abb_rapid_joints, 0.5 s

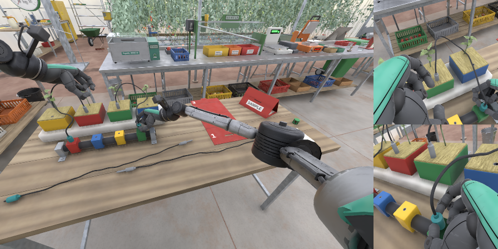R joints 70 24 -75 63 108 -31 14, 628 44 936, -18 74 -65, 96 27 4, 5, tips 18 33 106, 19 60 107, 7 45 63, -10 43 56, -22 42 51. L joints 102 48 -89 78 102 -51 32, 638 161 1112, -5 -50 -86, -99 10 0, 17, tips 17 -24 106, 17 -69 108, 6 -43 74, -10 -40 66, -21 -39 59. Torso joints 285. Base. Head -16 35. Camera 121 -24 1350, 74 -23 -64, -28 -96 2
T_ROB_R: MoveAbsJ [69.7,23.7,-74.8,62.7,107.7,-31.4,13.9], vmax, fine, tool0;
T_ROB_R: g_MoveTo 4.6;
T_ROB_R: Set_thumb [17.8,32.8,105.9];
T_ROB_R: Set_index [18.9,60.2,107.4];
T_ROB_R: Set_middle [6.6,44.8,62.9];
T_ROB_R: Set_ring [-9.9,43.1,56.1];
T_ROB_R: Set_little [-21.8,41.6,50.7];
T_ROB_L: MoveAbsJ [101.5,48.4,-88.8,78.5,101.7,-51.1,32.3], vmax, fine, tool0;
T_ROB_L: g_MoveTo 17.1;
T_ROB_L: Set_thumb [17.1,-24.3,106.5];
T_ROB_L: Set_index [16.9,-69.5,107.6];
T_ROB_L: Set_middle [6.3,-43.5,74.4];
T_ROB_L: Set_ring [-9.8,-40.1,66.2];
T_ROB_L: Set_little [-21.1,-38.9,59.5];
Set_torso [285.0];
Set_base [0.0,0.0,0.0];
Set_head [-16.2,35.1];

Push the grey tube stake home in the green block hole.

T_ROB_R: MoveAbsJ [69.2,23.2,-74.5,61.9,107.9,-31.5,13.0], vmax, fine, tool0;
T_ROB_R: g_MoveTo 0.0;
T_ROB_R: Set_thumb [18.8,49.9,95.7];
T_ROB_R: Set_index [22.0,41.1,94.3];
T_ROB_R: Set_middle [6.5,44.8,63.0];
T_ROB_R: Set_ring [-10.2,43.7,55.4];
T_ROB_R: Set_little [-21.4,41.6,50.7];
T_ROB_L: MoveAbsJ [101.5,48.3,-88.9,78.3,101.7,-51.1,32.2], vmax, fine, tool0;
T_ROB_L: Set_thumb [16.8,-24.3,106.3];
T_ROB_L: Set_index [16.7,-69.2,107.5];
T_ROB_L: Set_middle [6.3,-43.7,74.5];
T_ROB_L: Set_ring [-9.9,-40.4,65.5];
T_ROB_L: Set_little [-20.8,-38.8,59.5];
Set_base [-0.1,0.0,0.0];
